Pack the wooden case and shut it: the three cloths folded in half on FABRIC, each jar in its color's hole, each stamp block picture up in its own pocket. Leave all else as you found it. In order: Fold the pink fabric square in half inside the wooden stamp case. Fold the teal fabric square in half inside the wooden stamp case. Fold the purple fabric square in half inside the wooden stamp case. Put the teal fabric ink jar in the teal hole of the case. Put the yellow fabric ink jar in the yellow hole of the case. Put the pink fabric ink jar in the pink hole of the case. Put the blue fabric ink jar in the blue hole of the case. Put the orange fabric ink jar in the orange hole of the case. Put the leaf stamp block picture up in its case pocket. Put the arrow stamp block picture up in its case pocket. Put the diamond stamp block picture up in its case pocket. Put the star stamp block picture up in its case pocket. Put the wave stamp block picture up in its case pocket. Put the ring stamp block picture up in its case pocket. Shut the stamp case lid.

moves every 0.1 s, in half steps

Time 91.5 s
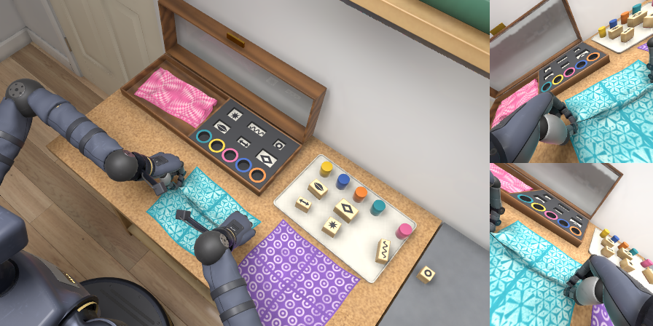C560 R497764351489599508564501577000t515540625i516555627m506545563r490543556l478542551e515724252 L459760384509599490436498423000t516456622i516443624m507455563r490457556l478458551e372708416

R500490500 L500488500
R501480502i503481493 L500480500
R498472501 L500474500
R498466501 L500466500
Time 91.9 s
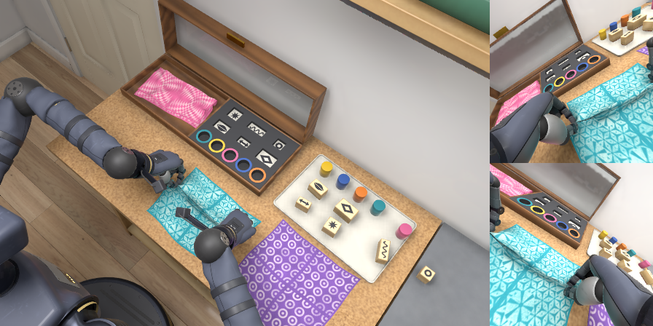C560 R497760351489599508564501577000t515540625i516555626m506545563r490543556l478542551e515723252 L459756384509599490436498423000t516456622i516443624m507455563r490457556l478458551e372706416

R498460501 L500462500502500499500
R500456503 L500458500e495472494
R500454503502500499500 L500456500
R501454504 L500454503
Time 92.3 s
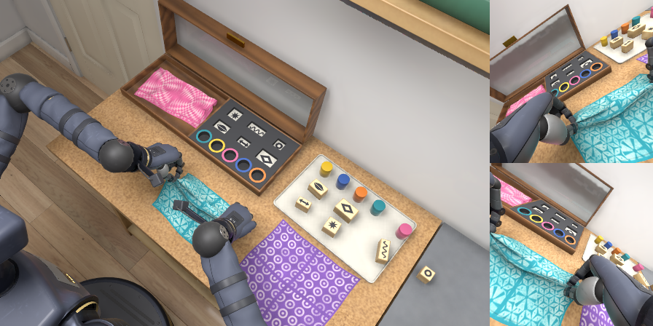C560 R497751351489599509564500577000t515540625i516555626m506545563r490543556l478542551e515720254 L460747384510599490436499423000t516456622i516443624m507455563r490457556l478458551e371701415

R499456506 L498458504
R499456508 L498456507502500499500
R498456511 L499458508
R498458511 L499460508
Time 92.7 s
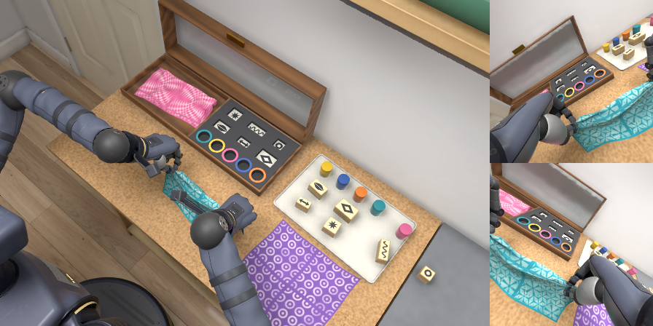C560 R496742353490599509564500577000t515540625i516555626m506545563r490543556l478542551e516717258 L459738385510599491436500424000t516456622i516443624m507455563r490457556l478458551e370698414

R500462513 L499464508
R498468511 L496472508
R497474510 L498476507
R499480506 L499480506
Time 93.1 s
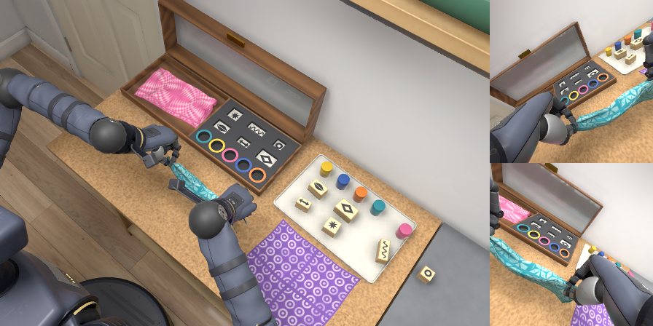C560 R496735355490599509564500577000t515540625i516555626m506545563r490543556l478542551e517714262 L459732386510599491436500423000t516456622i516443624m507455563r490457556l478458551e369695413

R501486504 L500486503
hold
hold
hold
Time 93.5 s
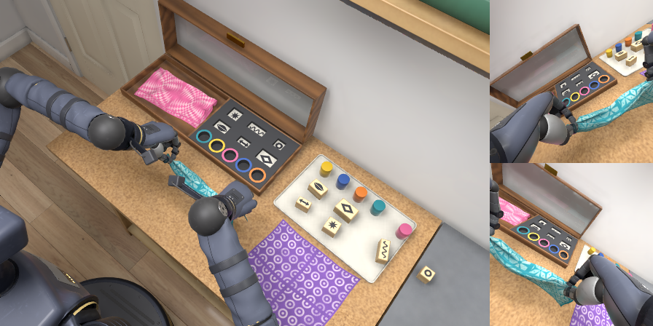C560 R496733356490599509564500577000t515540625i516555626m506545563r490543556l478542551e517714263 L459730387510599491436500423000t516456622i516443624m507455563r490457556l478458551e368695413

L500500500
R500500500501502502500
hold
R500498500500500500500
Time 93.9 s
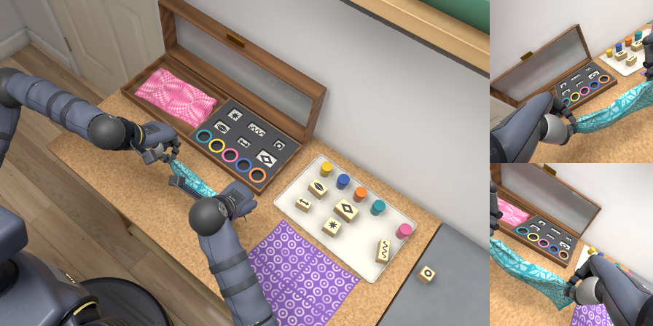C560 R496733356489599509565500576000t515540625i516555626m506545563r490543556l478542551e517714263 L459730387510599491436500423000t516456622i516443624m507455563r490457556l478458551e368695413

hold
hold
hold
hold
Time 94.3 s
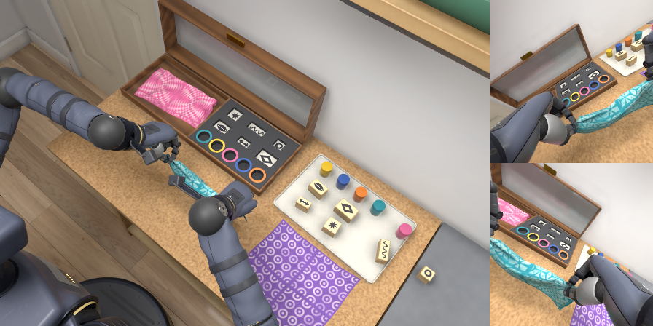C560 R496733356489599509564500577000t515540625i516555626m506545563r490543556l478542551e517714263 L459730387510599491436500423000t516456622i516443624m507455563r490457556l478458551e368695413

hold
hold
hold
hold
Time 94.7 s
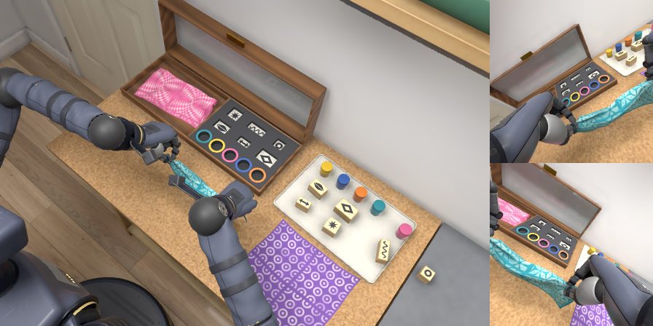C560 R496733356489599509564500577000t515540625i516555626m506545563r490543556l478542551e517714263 L459730387510599491436500424000t516456622i516443624m507455563r490457556l478458551e368695413

hold
hold
R494500505 L496500505
R490500510 L490500510
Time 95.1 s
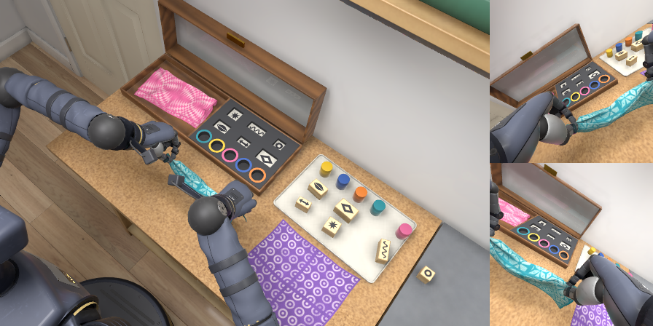C560 R496733356489599509564500577000t515540625i516555626m506545563r490543556l478542551e517714264 L458730388510599491436500423000t516456622i516443624m507455563r490457556l478458551e368695413

R485500517e501488517 L484500515
R480500520e500484523 L480500520e473498508
R475498524 L477500525
R472498529 L472498529500498500500
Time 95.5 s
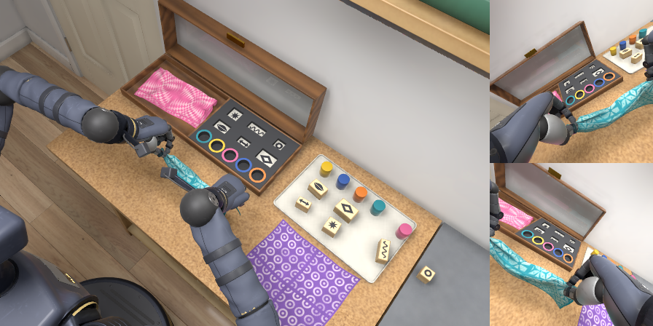C560 R491733361489599509564500577000t515540625i516555626m506545563r490543556l478542551e517711268 L454730392510599491436500423000t516456622i516443624m507455563r490457556l478458551e363695415

R468500534 L465500534
R464500538 L462500539
R457500543 L458500544
R454498548 L454498548
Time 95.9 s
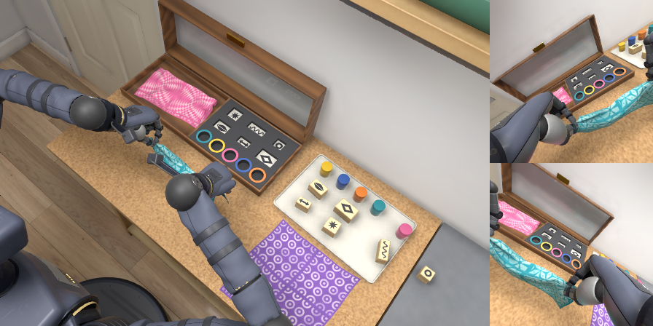C560 R484733368489599509564500577000t515540625i516555626m506545563r490543556l478542551e517708280 L447730399510599491436500423000t516456622i516443624m507455563r490457556l478458551e353698418

R453498551 L450500550
R452500552 L450500550
R450500553e481476567 L450500550e437514503
R450498550 L449500552
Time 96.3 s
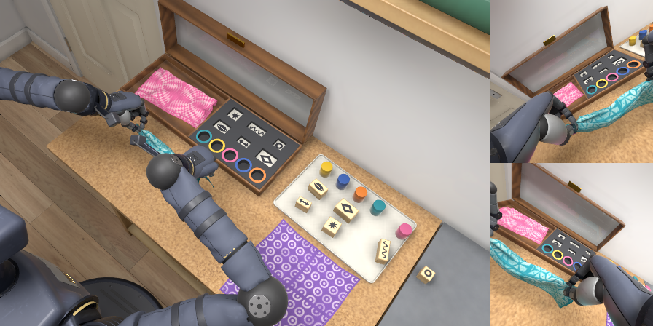C560 R473733381489599509564500577000t515540625i516555626m506545563r490543556l478542551e514703295 L435730412510599491436500423000t516456622i516443624m507455563r490457556l478458551e340702420

R450496550 L449498552
R450498553 L450500553
R453500554 L453500554
R453500554 L453500554
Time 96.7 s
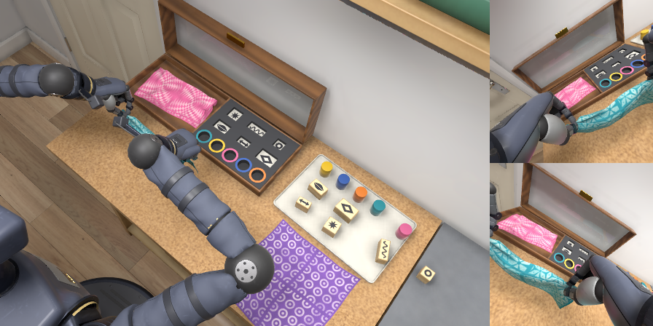C560 R462732392489599509564500577000t515540625i516555626m506545563r490543556l478542551e507700309 L425730423510599491436500423000t516456622i516443624m507455563r490457556l478458551e328706419

R456500554 L454500555
R457500556 L455500557e456512491
R460500556 L461500558
R464500555 L464500555
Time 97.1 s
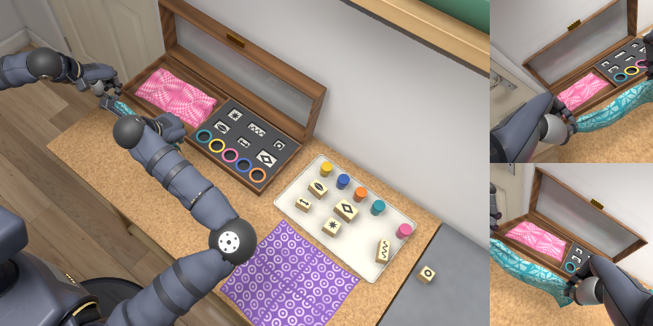C560 R454732402489599509564500577000t515540625i516555626m506545563r490543556l478542551e499698322 L416730434510599491436500423000t516456622i516443624m507455563r490457556l478458551e319709418

R470500550 L468502550
R474502545 L472500546
R478502540 L478500540502500499500
R481500535 L479500536
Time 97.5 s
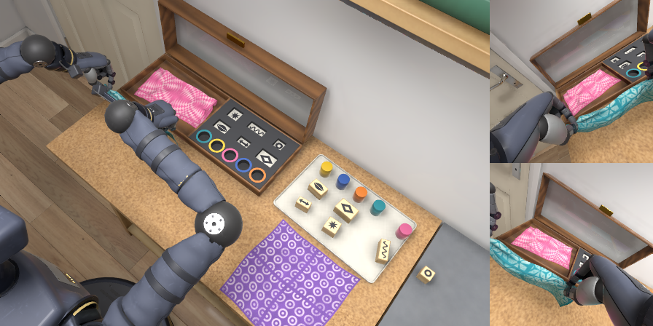C560 R448733413489599509564500577000t515540625i516555626m506545563r490543556l478542551e492698330 L410730444511599491436500423000t516456622i516443624m507455563r490457556l478458551e315712417

R485500529 L482502529
R487500523 L487500523
R491500517 L491500517
R494498512 L493500513
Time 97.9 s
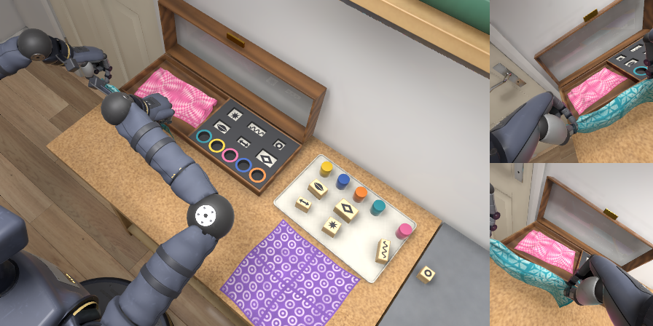C560 R445733418489599509564500577000t515540625i516555626m506545563r490543556l478542551e488698334 L407730449511599491436500423000t516456622i516443624m507455563r490457556l478458551e313713416

hold
R498498501
hold
hold
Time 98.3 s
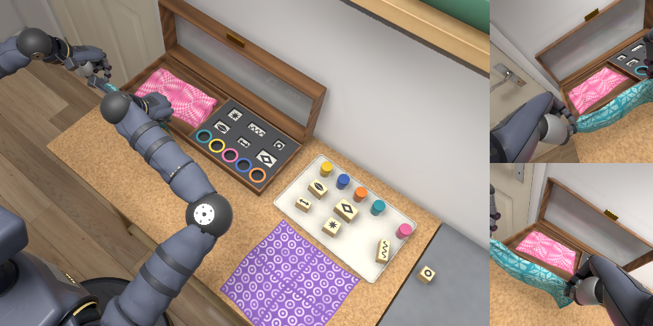C560 R445733419489599509564500577000t515540625i516554626m506545563r490543556l478542551e487698335 L407730450511599491436500423000t516456622i516443624m507455563r490457556l478458551e313713416

R500500500
hold
hold
hold
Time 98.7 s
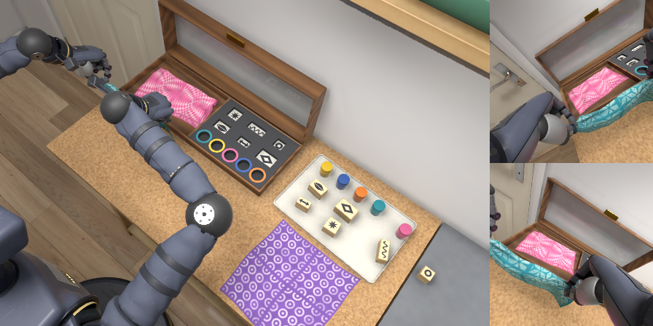C560 R445733419489599509564500577000t514540625i516554626m506545563r490543556l478542551e487698335 L407730450511599491436500423000t516456622i516443624m507455563r490457556l478458551e313713416

hold
hold
hold
hold
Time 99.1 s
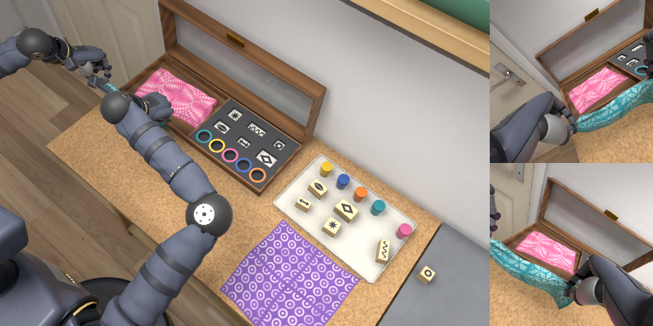C560 R445733419489599509564500577000t514540625i516554626m506545563r490543556l478542551e487698335 L407730450511599491436500423000t516456622i516443624m507455563r490457556l478458551e313713416

hold
hold
hold
hold
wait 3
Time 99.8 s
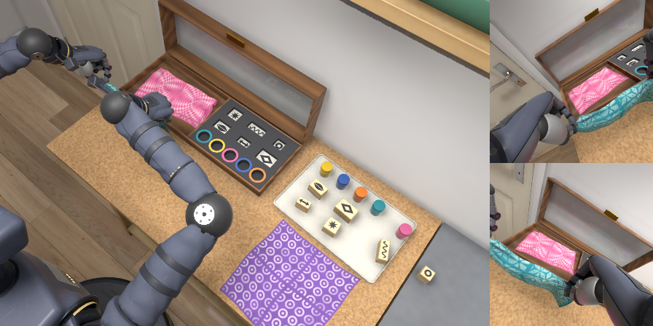C560 R445733419489599509564500577000t514540625i516554626m506545563r490543556l478542551e487698335 L407730450511599491436500423000t516456622i516443624m507455563r490457556l478458551e313713416

hold
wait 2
R504502505 L504502505
R509506508 L507504510
R513512513 L513510513
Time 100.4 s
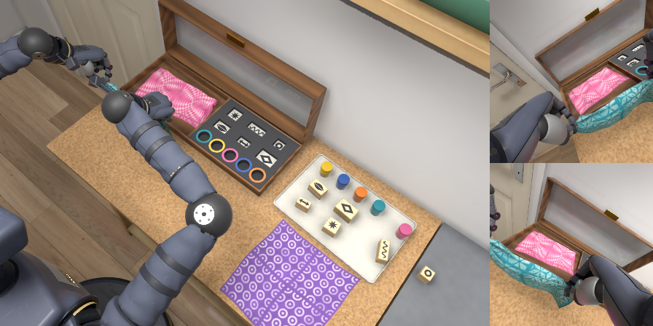C560 R445733419489599509564500577000t514540625i516554626m506545563r490543556l478542551e487698335 L407731450511599491436500423000t516456622i516443624m507455563r490457556l478458551e314713417

R515516516 L516512518
R516518521 L520514523e516494505
R519520525 L522516526e520496507
R523520527 L523518527500500500500
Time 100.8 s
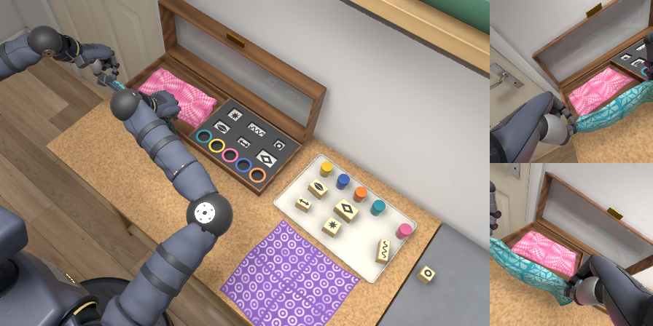C560 R449737424489599509564500577000t514540625i516554626m506545563r490543556l478542551e487701336 L411734455511599491436500423000t516456622i516443624m507455563r490457556l478458551e318713418

R525518529 L526520531
R525518529 L527518532
R523516527 L526516531
R525514529502500499500 L526514531
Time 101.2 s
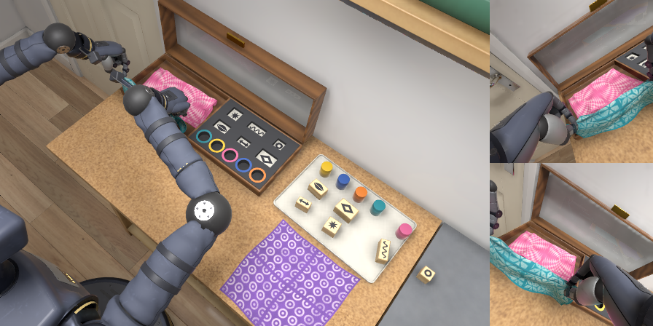C560 R454741430489599509564500577000t514540625i516554626m506545563r490543556l478542551e487704338 L417738462511599491436500423000t516456622i516443624m507455563r490457556l478458551e324714420

R525514529 L526514531
R525514529 L529516531
R525514529499500498500 L527516532
R523514527 L526516531
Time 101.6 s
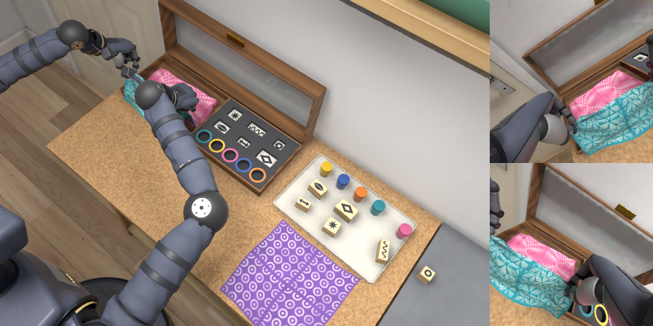C560 R460744437490599508564500577000t514540625i516554626m506545563r490543556l478542551e485706341 L423741469511599491436500423000t516456622i516443624m507455563r490457556l478458551e332715422

R523516527 L525516529
R522516526 L523516527
R521516524 L522518526e530502503
R520516523 L521520524e530500503
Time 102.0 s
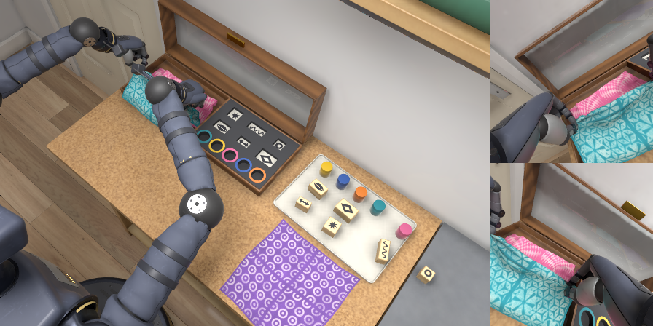C560 R465747442490599508564500577000t514540625i516554626m506545563r490543556l478542551e482709344 L428745475511599491436500423000t516456622i516443624m507455563r490457556l478458551e339716423

R517516522500500497500 L520520523
R517516519 L519520521
R515518519 L517520519
R515518519 L517520519501500502500
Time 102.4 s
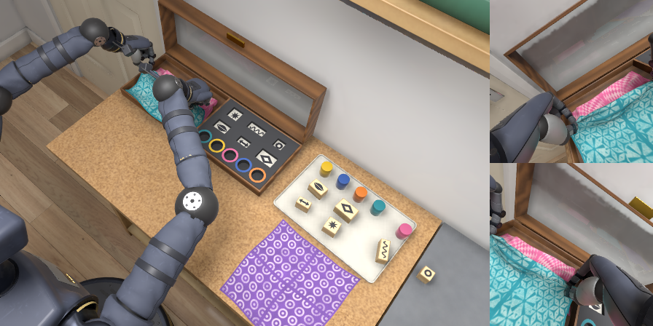C560 R468751447491599508564499577000t514540625i516554626m506545563r490543556l478542551e479712346 L432749480511599491436500423000t516456622i516443624m507455563r490457556l478458551e345718423

R516516518 L517522519
R516516518502500499500 L516522518
R516518518 L516520518
R516518518 L516520518
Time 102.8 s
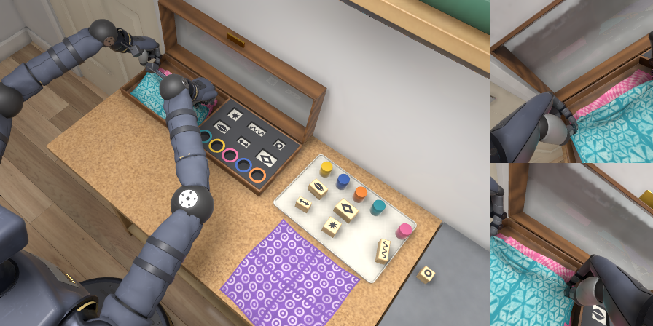C560 R472755451492599508564499577000t514540625i516554626m506545563r490543556l478542551e476714348 L435754484510599491436499423000t516456622i516443624m507455563r490457556l478458551e351720423

R515518519 L516522518
R513516517500500497500 L515520516
R511512514 L512516516503500500500
R510510510 L510512513
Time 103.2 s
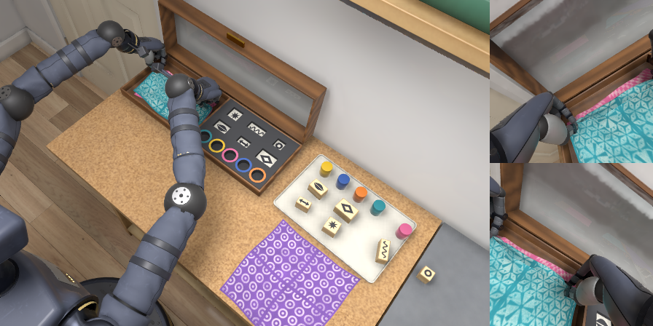C560 R475758455493599508564498577000t514540625i516554626m506545563r490543556l478542551e472717351 L438758488510599491436500423000t516456622i516443624m507455563r490457556l478458551e357722422

R508508507 L509508508
R504504505 L504504505
hold
hold
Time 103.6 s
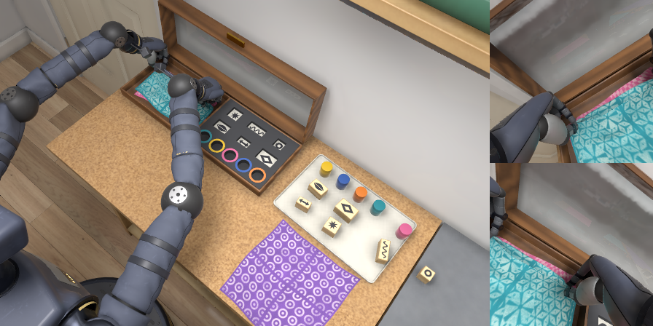C560 R475759456493599509564498577000t514540625i516554626m506545563r490543556l478542551e471718352 L439759489510599492436500423000t516456622i516443624m507455563r490457556l478458551e359722422

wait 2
Rt502518493
Rt502509496i502491496m500500502r500499502l501499501 Lt500499499i501504499m500500502r500501502l500501501
Rt501491499i499509500m500499506r500498506l501499502 Lt499514502i499491501m500501507r500501503l501502505
Rt501480499i499522500m500497509l501498507 Lt499525502i499482502m500503508r500502508
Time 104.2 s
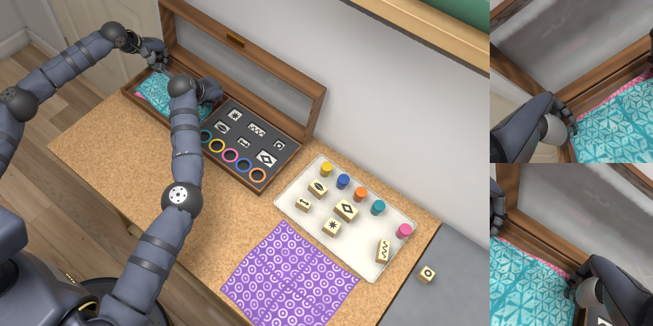C560 R476759456493599509564498577000t515537624i516557626m506544567r490541559l479541553e471718352 L439759489510599492436500423000t516462623i516439624m507456567r490458558l478460554e359722422

Rt500477500i498523499m500499505 Lt499525502i498481502m500501508r500501505l500501504
Rt500484500i499516499m500500502r500500502 Lt500516501
Ri500505499m500500502r500500502l500499502 Lt500506500m500499504r500500502l500500502
Rt500499500m500501504r500500502
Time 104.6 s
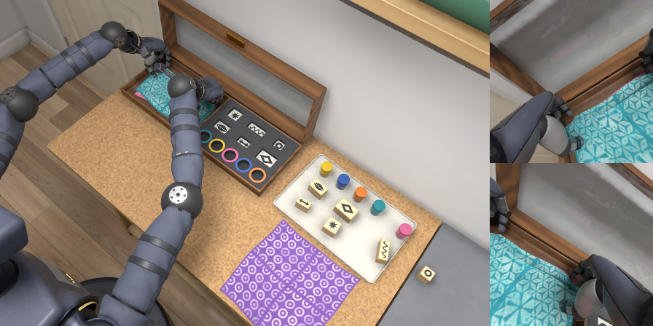C560 R476759456493599509564498577028t515517624i515577625m506543572r490541563l479539559e471718352 L439759489510599492436500423027t515482625i515424626m507457574r490459563l478460557e359722422

Ri500499500r500500502l500500501 Lr500500502
Rm500501502r500500502l500500501 Lr500500502l501500501
Rr500500502
Ll500500501
Ll500501501
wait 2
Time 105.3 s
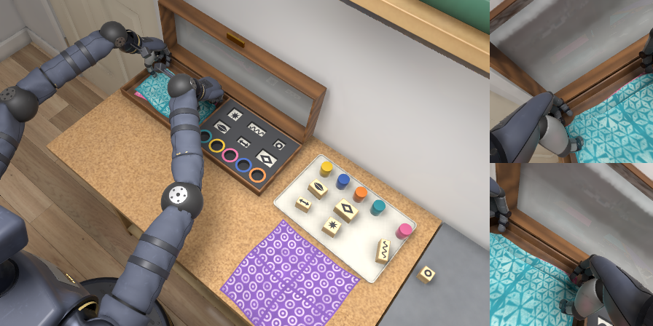C560 R476759456493599509564498577028t515517625i515576625m506544574r490541566l479539560e471718352 L439759489510599492436500423028t515483624i515424626m507457574r490459566l478461559e359722422

R502494503502502499500 L503492500498500501500
R504488505502502496500 L504484502
R505476506504502495500 L504472502499500498500
R504468502505500496500 L500464500499498498500
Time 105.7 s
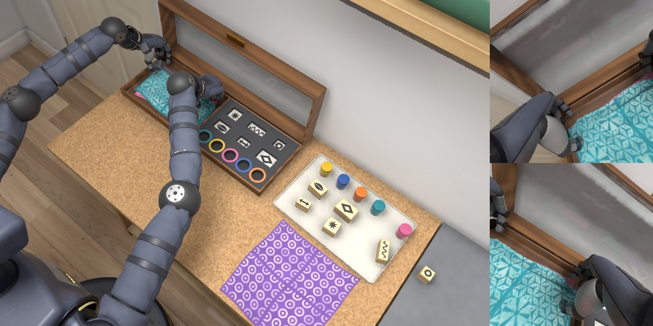C560 R477756457495599511565495576028t515517625i515576625m506544574r490541566l479539560e469717352 L440755489510599491436500423028t515483624i515424626m507457575r490459566l478461559e361721422

R500456497503500498500 L498456494
R496448488 L496452488500500500500
R489448473500500503500 L489454473
R484452457498500504500 L484456462e451476505
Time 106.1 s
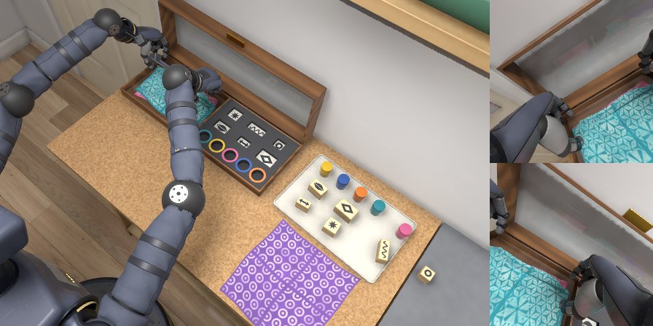C560 R475746453495599511565495576027t515517625i515576625m506544574r490541566l479539560e472711350 L438746485510599491436500423028t515483624i515424626m507457575r490459566l478461559e359717422

R484460449498498507500 L482462456
R484466452498498507500 L484466457
R488474458498500507500 L488472464
R489478466496500505500 L489478473
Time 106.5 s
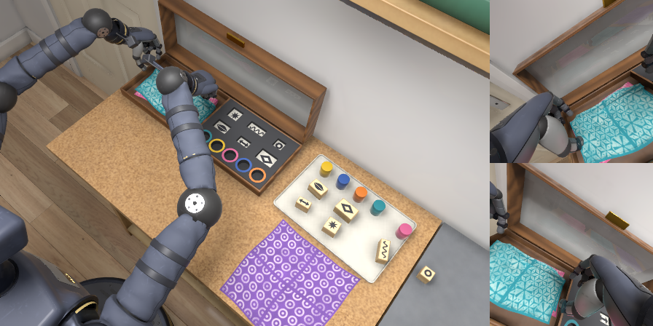C560 R472739443491599510565498576027t515517625i515576625m506544574r490541566l479539560e482706343 L435739477510599491436500423028t515483624i515424626m507457575r490459566l478461559e349713422

R492484476 L491484479
R493488485497498502500 L495490484
L497494492
R500500497
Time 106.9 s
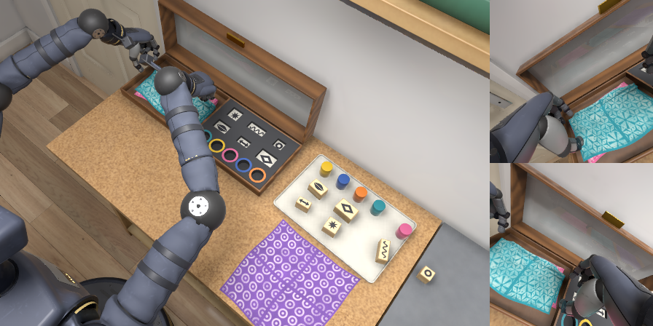C560 R471737440490599508564500577027t515517625i515576625m506544574r490541566l479539560e484704341 L434737474510599491436499423028t515483624i515424626m507457575r490459566l478461559e347712422

hold
hold
R502500493 L505502496
R506500485 L510506493
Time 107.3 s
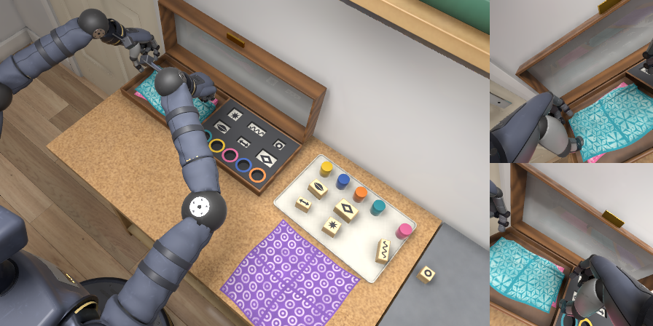C560 R471737440489599508564500577027t515517625i515576625m506544574r490541566l479539560e484704340 L434737474510599491436499423028t515483624i515424626m507457575r490459566l478461559e347712422

R512498476 L516512491501500502500
R516498468 L519516488
R520500457501500502500 L523520485501500502500
R524500449 L527524479502500503500
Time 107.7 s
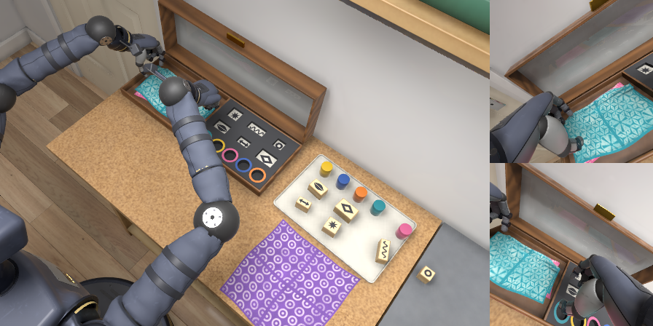C560 R475737432489599509564500577027t515517625i515576625m506544574r490541566l479539560e491704335 L439741471509599492436499423028t515483624i515424626m507457575r490459566l478461559e349713422

R528500441 L533530475502500503500
R530500437500500500500 L536532475502500503500e522502499
R530500434 L538532474502502503500e523500497
R530500434 L538530474504502502500
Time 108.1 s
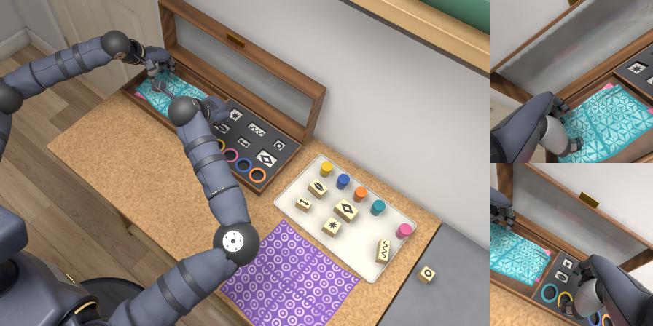C560 R481737419489599510564499577027t515517625i515576625m506544574r490541566l479539560e501704323 L447748466506600493436499423028t515483624i515424626m507457575r490459566l478461559e353714422

R528500438 L531530479502500503500
R524502446 L522530483
R519502455 L513528490
R514502462 L506528495
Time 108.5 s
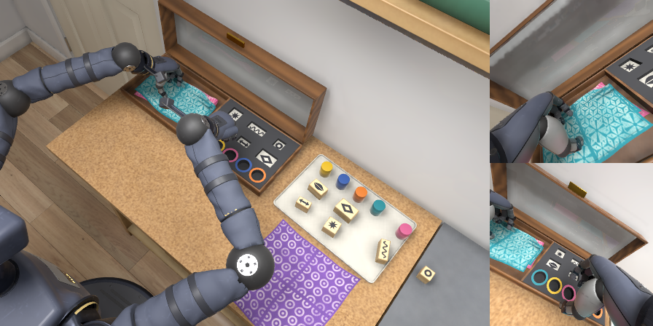C560 R486738408489599510564500577027t515517625i515576625m506544574r490541566l479539560e508705312 L451754463505600494436499423028t515483624i515424626m507457575r490459566l478461559e356716422

R510502467 L503524498
R511502472 L500522500
R511502472 L500520500
R509502473 L500520500
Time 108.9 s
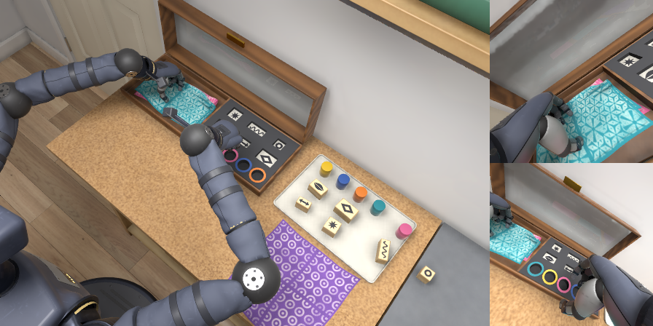C560 R488738402489599509564500577027t515517625i515576625m506544574r490541566l479539560e511706306 L451759463505600494436499423028t515483624i515424626m507457575r490459566l478461559e356719422

R509502478 L500516500
R508502484 L500512500
hold
R500500497
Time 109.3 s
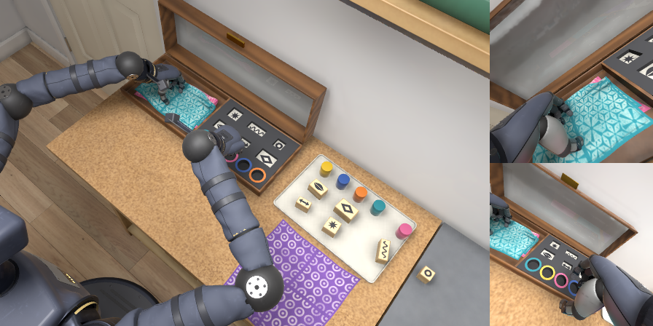C560 R490739398489599509564500577027t515517625i515576625m506544574r490541566l479539560e512707302 L451761463505600494436499423028t515483624i515424626m507457575r490459566l478461559e356720422

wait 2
L500500500
L500502500
L499504498
L499504498
L500504500
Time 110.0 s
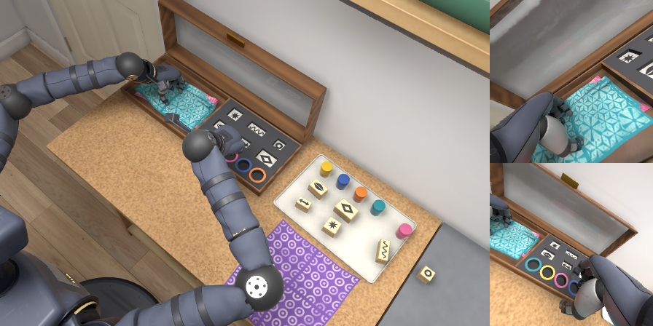C560 R490739398489599509564500577027t515517625i515576625m506544574r490541566l479539560e512707302 L451762463505600494436499423028t515483624i515423626m507457575r490459566l478461559e356720422

L500504500
hold
hold
L502504503i501501499
L505502506
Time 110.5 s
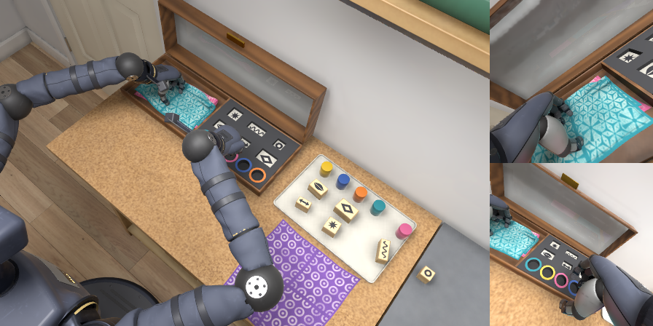C560 R490738398489599509564500577027t515517625i515576625m506544574r490541566l479539560e512707302 L451762463505600494436499423027t515483624i515424625m507457575r490459566l478461559e356720422

L506502508
L506502508i500499500
L506502508
L506502508i500498501
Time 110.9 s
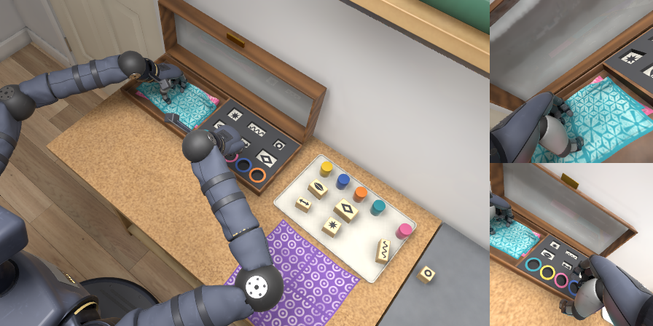C560 R490738398489599509564500577027t515517625i515576625m506544574r490541566l479539560e512707302 L453762465505600494436499423027t515483624i516425625m507457575r490459566l478461559e358721422

L506502508
L505502506i499498501
Lt500499500
Li499497501
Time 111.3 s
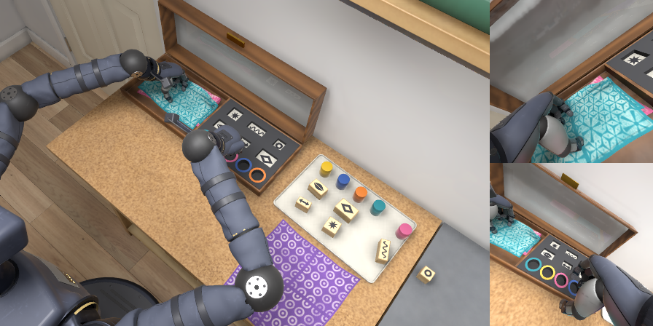C560 R490738398489599509564500577027t515517625i515576625m506544574r490541566l479539560e512707302 L453762466505600494436499423027t515483624i515425625m507457575r490459566l478461559e360721422

L500502500501500502500i500497500
hold
hold
L498502497
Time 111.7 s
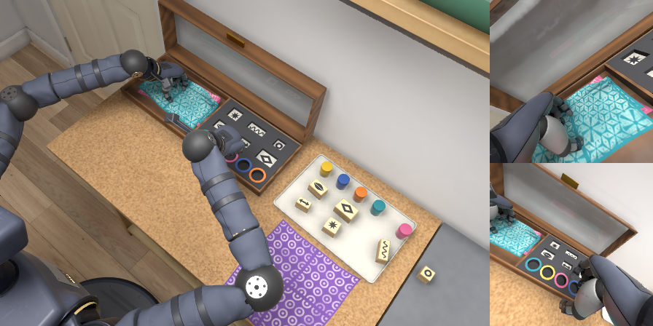C560 R490738398489599509564500577027t515517625i515576625m506544574r490541566l479539560e512707302 L453762466505600495436499423028t515483624i515423625m507457575r490459566l478461559e360721422

L494502492
L492502489
L490502487t500501500
L490502490i500501500
